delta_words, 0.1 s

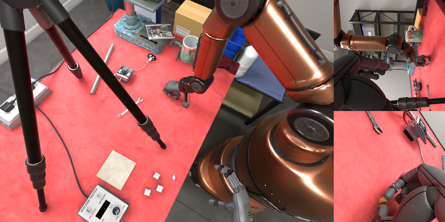R 61 703 393, 0 100 -1, -87 1 50, 6, tips 14 22 90, 16 44 91, 5 36 62, -8 34 55. L 172 510 6, -55 69 47, -24 41 -88, 81, tips 13 10 103, 18 -89 104, 3 -89 105, -11 -90 102. Camera 1466, 6 91 41, 100 -6 0

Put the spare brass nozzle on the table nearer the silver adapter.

R close 5t500505500i500498500m500501500r499500500
